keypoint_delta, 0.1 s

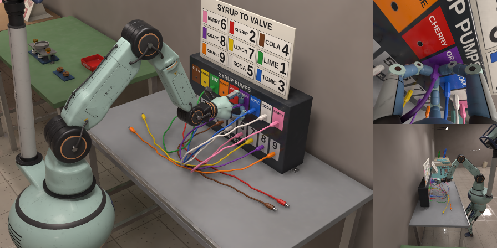R 208 898 1602, 78 20 59, 60 -49 -63, 11, tips 0 -13 131, 13 8 132, -10 6 131. Base. Camera 1101, 0 52 85, 100 0 0

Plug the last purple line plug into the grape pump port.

R500501500497504503503499497t500498500i502501500m498501500 B500500500
